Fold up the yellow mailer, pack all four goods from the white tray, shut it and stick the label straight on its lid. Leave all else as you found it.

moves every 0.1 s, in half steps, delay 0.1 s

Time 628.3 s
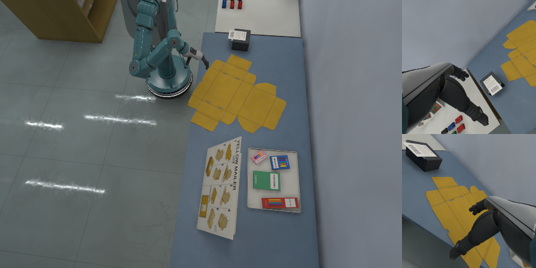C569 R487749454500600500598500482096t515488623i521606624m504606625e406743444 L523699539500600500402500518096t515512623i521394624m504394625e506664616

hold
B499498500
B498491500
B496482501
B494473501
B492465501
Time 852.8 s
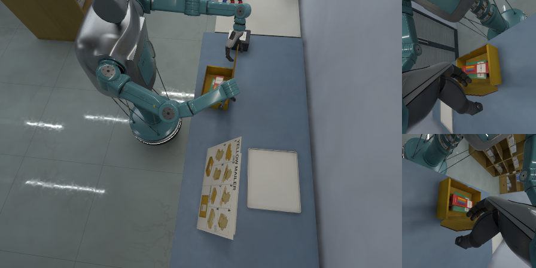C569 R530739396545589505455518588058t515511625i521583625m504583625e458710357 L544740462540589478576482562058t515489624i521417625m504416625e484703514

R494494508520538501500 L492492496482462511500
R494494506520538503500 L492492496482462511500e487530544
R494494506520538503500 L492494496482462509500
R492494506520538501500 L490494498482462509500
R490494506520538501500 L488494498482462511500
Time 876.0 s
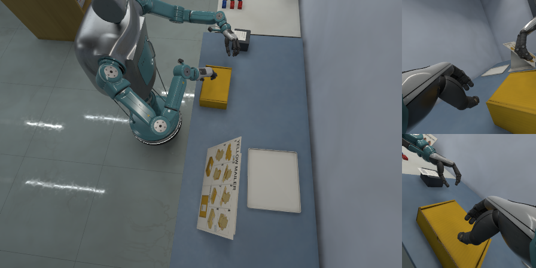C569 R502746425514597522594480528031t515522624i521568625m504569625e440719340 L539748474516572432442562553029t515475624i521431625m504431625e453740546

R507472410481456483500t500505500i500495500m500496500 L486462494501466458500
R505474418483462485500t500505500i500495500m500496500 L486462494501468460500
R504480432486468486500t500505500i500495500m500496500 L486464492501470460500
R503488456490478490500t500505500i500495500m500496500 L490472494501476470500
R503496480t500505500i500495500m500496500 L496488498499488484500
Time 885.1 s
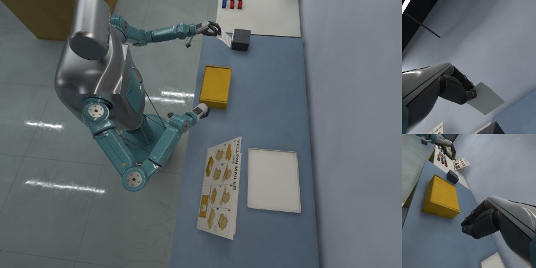C569 R496739368522596515566474570000t514539624i521548625m504551625e428706284 L520735499590544492456590504000t515460624i521450626m504448625e397749511

hold
Ri501502500 Le499494508
hold
hold
Ri500502500 Le499494508
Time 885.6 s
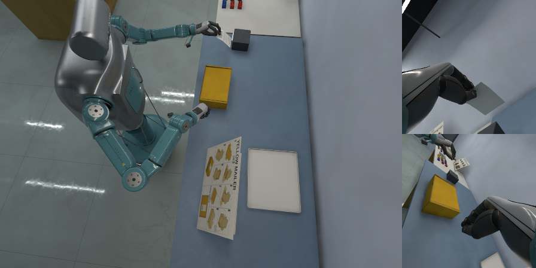C569 R496739368522596515566474570000t514539624i522548625m504551625e428706284 L520735499590544492456590504000t515460624i521450626m504448625e397748512

Ri500502500
R505502508i500502500 L497500488
R518508527500502500500 L493500463e496504494
R533514547500504500500 L489502437500502500500
R545520564500506500500 L486502419
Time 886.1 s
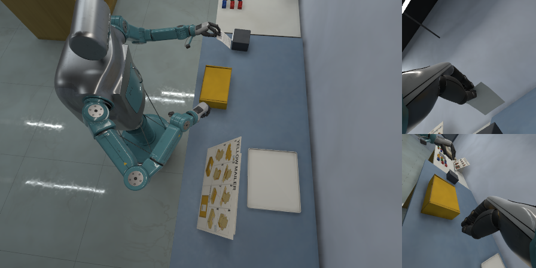C569 R498740372522596515567474570000t514539624i522548625m504551625e433709289 L519735494590544492457590504000t515460624i521450626m504448625e396748511

R551522574500506500500 L485504409500504500500
R552522578500506498500 L485502407
R555522576500508498500 L483502406500504500500
R553522576500508498500 L483502406
R547520570500506498500 L483502406500504500500
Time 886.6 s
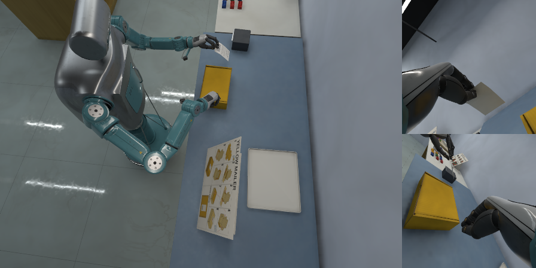C569 R512746391522596514571474566000t514539624i522548625m504551625e448716309 L515736470589544490457590505000t515460624i521450626m504448625e397755501

R540516557500504498500 L483502406
R527510538500504498500 L483502406e508522450
R513504517 L483502406500504500500e508520448
R504500504 L485504409e504520440
L485510411500504500500e499518434
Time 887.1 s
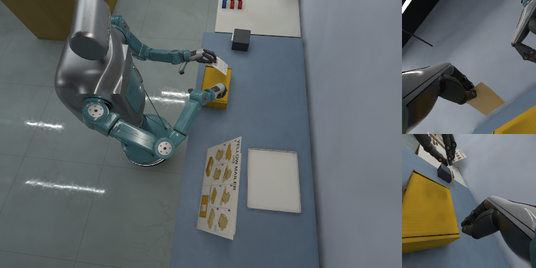C569 R519749402523596513573474564000t514539624i522548625m504551625e452717319 L511737445589544487457590506000t515460624i521450626m504448625e398761487

L489526425e492514439
L497552456e481512453
L501564480e476508466
Ri501502500 L498560496e475504480
L490550501e476502494
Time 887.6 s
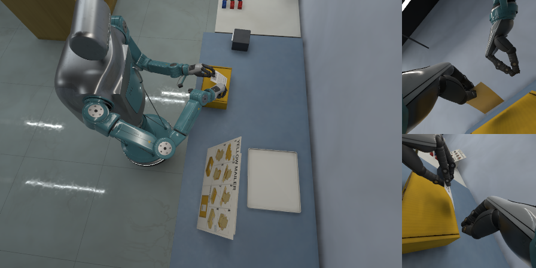C569 R519749402524596513573473564000t514539624i522548625m504551625e452717319 L509748432589544486457590507000t515460624i521450626m504448625e394764475

L484544501e481500509
L484538501e490496523
L484534503e494494530
L484536505
L484536505
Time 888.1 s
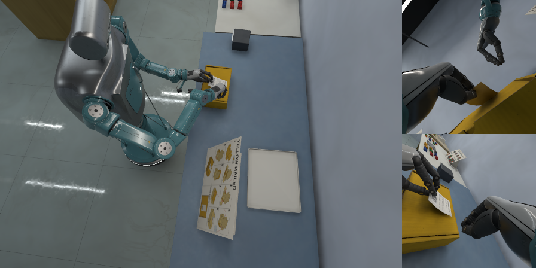C569 R519749402524596513573473563000t514539624i522548625m504551625e452717319 L505758432589544486457590507000t515460624i521450626m504448625e391763480

L488528503
L494514502
hold
hold
R504508524
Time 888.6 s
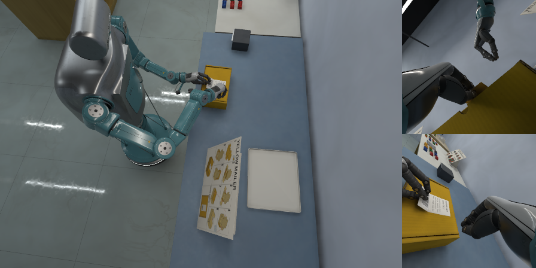C569 R519749402524596513573473563000t514539624i522548625m504551625e452717319 L503763433589544486457590507000t515460624i521450626m504448625e390762482

R506516551e517502545
R509522571
R510522577 Lt503489496m500504498
R510526581i500502500
R508528579
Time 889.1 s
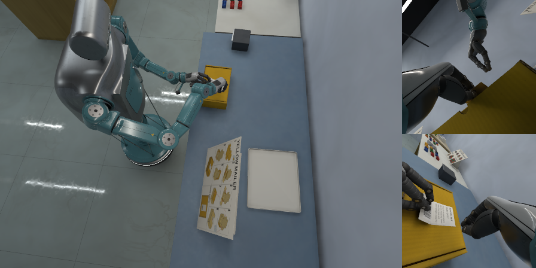C569 R521753415523596513573474564000t514539624i522548625m504551625e455718331 L503763433589544486457590507000t516460624i521450626m504448625e390762482

R507534563
R505540542i500502500
R502538522
R501532508i500502500
R500528500
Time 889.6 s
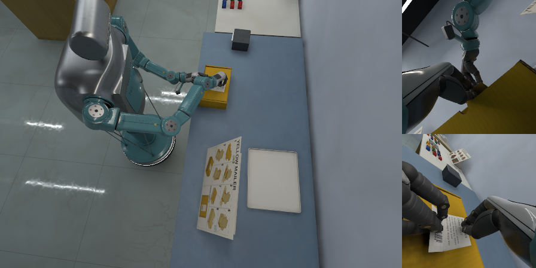C569 R523763429523596513573474564000t513539624i522548625m504551625e455722346 L503763433589544486457590507000t516460624i521450626m504448625e390762482

R498532498t502508498i500499499m500498499
R500532498t504521491i499490494m500493496
Rt506531483i498482489m501489494
Rt506529483i497483489m501489494
Rm501489494
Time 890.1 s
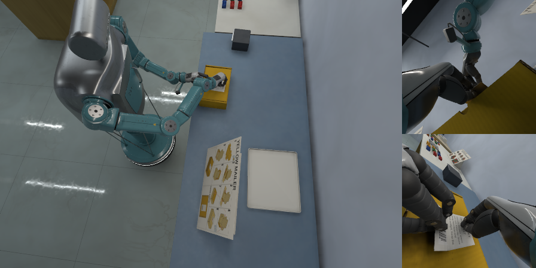C569 R523764430524596515572472563000t513547621i522545623m504551625e454723346 L503763433589544486457590507000t516460624i521450626m504448625e390762482

R501526492t506526485i499486491
Ri499485491 L502498500500500504500t501494498i499505498m500502499
Rt507526486 L504496500501500508500t501500500i500501500m500501500e493504487
L506494500503500512500t500501500i500499500m500499500e493504485
Ri499484492 L506494500503500512500t500502500i500498500m500498500
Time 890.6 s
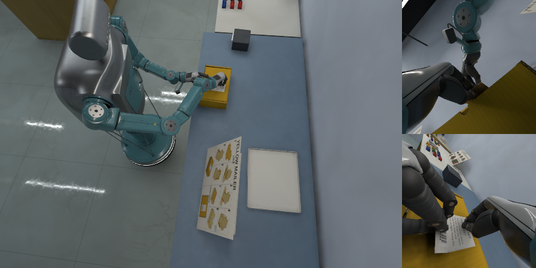C569 R523764430525596515572472563000t512548620i520544622m505552624e454723346 L503763432588546486454589507000t516461624i521449626m504448625e390763480

Rt506523487i499486493m500489495 L506494500501500512500t500502500i500497500m500497500e503500492
Rt505516492i500491496m499492497 L508492499501500512500t500503500i500497500m500496500
Rt503509495i501496498m499495498 L504494498501500510500t500508500i500489500m500491500
Rt503502499i504501502m500498500 L496498502t500509500i500491500
Rt503495501i506506503m500501501 L490500503t500508500m500495500
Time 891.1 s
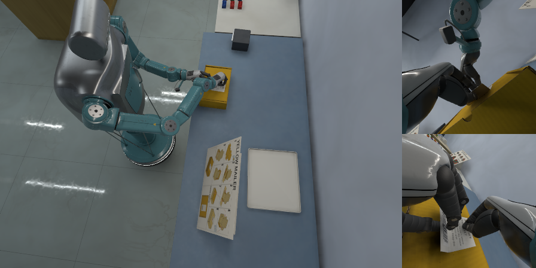C569 R522764430525596515572472564000t509547621i518544623m503552625e454723346 L504761432582555487445583509008t515466624i521445626m504443625e391763481

Rm500501501 L488498503t500505499
L482498503t500502499
L476498504
Ri502507503 L470498504t500500499
Rt502503499i501503501m500499500 L468498504t500499500
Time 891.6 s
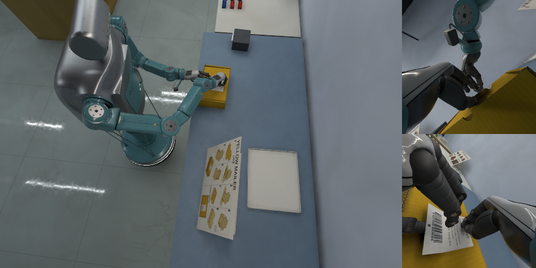C569 R522764430524596515572472564000t511545621i522544623m503551625e454723346 L501761433582556488445583509021t515474624i521438626m504438625e389762482

Rt504517493i500494497m501495498 L472498504t500498500
Rt506528485i498486491m501491495 Lt501498500
Rt506528485m501490495 L490498501t501498500
Ri497488492m502489494
Rt507523487i500487492 Lt500498499
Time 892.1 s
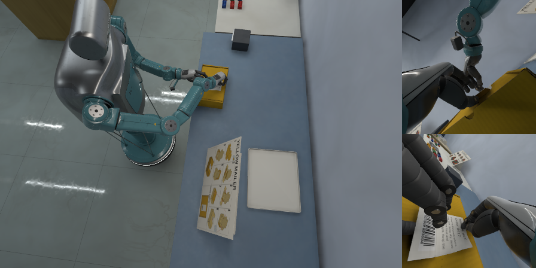C569 R522764431524596516572472564000t512551619i520541622m501552625e454723347 L497761434582555487445583509020t515473625i521438626m504438625e384762483

R505522486 Lt500498499
R505508488t506511494i500496497m503494496 Lt500498500
R503490488496502504500t505491503i501513503m502504499 Lt500498501
R499480492495502508500t504476505i501522505m503513501e510478495
R488474499495502512500t503474505i502525505
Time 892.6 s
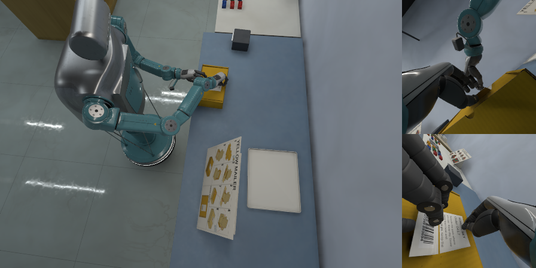C569 R523763429523597513573474563000t511552618i520543620m502557624e455721346 L496761434582556487445583509017t516470625i521438626m504438625e384762483

R482484501493502518500t503475505i503522505m501509501
R478494502492502522500t502488502i502511502
R478500500492502523500m500502500
R480504501492502522500
R488510501495502514500i499500500
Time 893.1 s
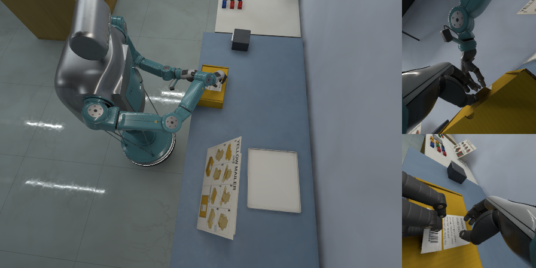C569 R517761429508599507577489563026t514526624i522567626m504567626e457717348 L496761434582556487445583509016t516469625i521438626m504438625e384762483

R494518502t501501500i499500499
R498522500500500502500
R500518500
R500518500
R500524500
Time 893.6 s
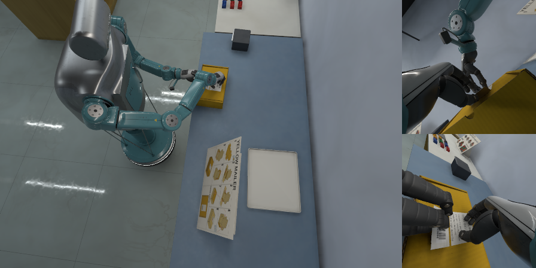C569 R516764429502600505578495563026t515526624i521567625m504567625e457718350 L496760434582556487445583509016t516469625i521438626m504438625e384762483

hold
R498524498t501500501
Rt501505499i500497499m500498499
Rt501510498i499493498m500497499
Rt502512497i499492498m500496499
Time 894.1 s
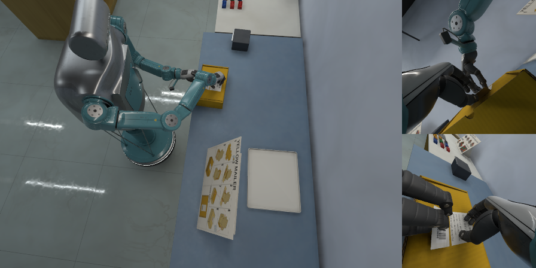C569 R515764429501600505578496563024t514527623i521566625m504566625e457718350 L496761434582556487445583509016t516469625i521438626m504438625e384762483

R502524500 L500502502
L494502504
Rt501503500i500501501m500501501 L488500503
Rt500498502i501503501m500503502 L486500503
Rt499496502i501505501m500504502 L486500503
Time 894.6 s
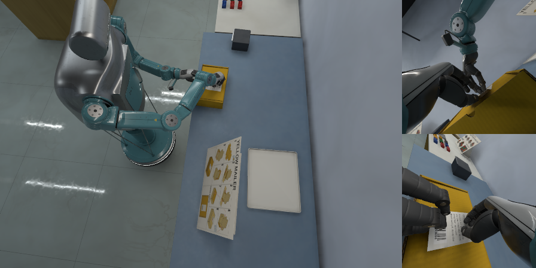C569 R516765430502600506578495563009t516537621i520559623m504562623e457718350 L494760434582556487445583509016t516469625i521438626m504438625e381761484

Rt499494502 L488500505
Rt499493502i500504501m500504502 L488502505
Rt499492502i500503501 L486502503
Ri500503501 L490500503
Rt499492502m500505502
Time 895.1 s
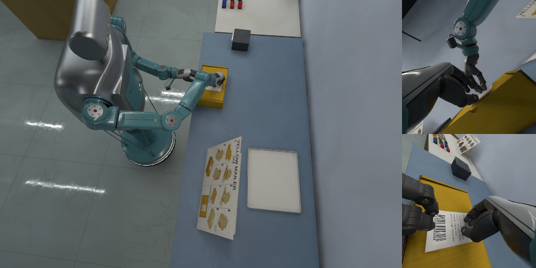C569 R516765430502600506578495563011t516536622i521563624m504562623e457718350 L490760435582556487445583509016t516469625i521438626m504438625e377761484

Ri500504501
Rt499491503 L502502500
hold
R498518496 L502498502
R498502496 L501484518
R496486498 L501468538
R486480505 L508462561
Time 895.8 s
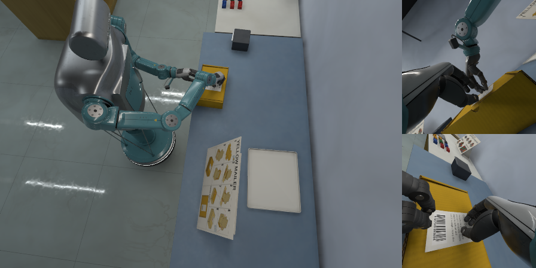C569 R515764429501600505578496563020t515531624i521566625m504566625e457718350 L489758438582556487445583509016t516469625i521438626m504438625e377759489

R469480512t500497500i500501500 L514466577
R457490515e501500492 L524478588
R461498515 L525488574
L515496539
hold
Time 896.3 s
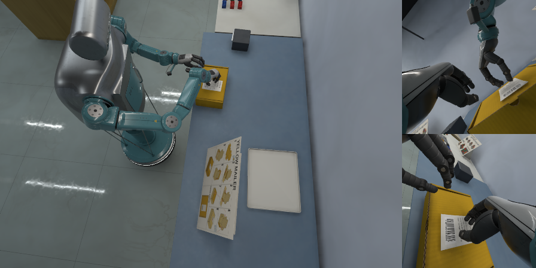C569 R507761432502600505578495563025t515527624i521567625m504567625e457718348 L494752457582556487445583509016t516469625i521438626m504438625e380753504

hold
R486500505 L508498523500500500500
R473502510 L517496547
R473510510 L521496566
R481514509 L525496572
